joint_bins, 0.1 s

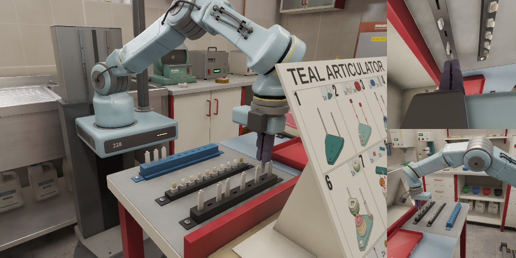R joints -20 57 -34 62 7 81 55, 714 55 73, -1 0 -100, -100 0 1, 2. Torso joints 530. Base. Camera 997 -348 283, -75 58 -32, 61 79 1

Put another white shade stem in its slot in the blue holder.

126 122 127 139 128 124 126 0 128 128 128 128
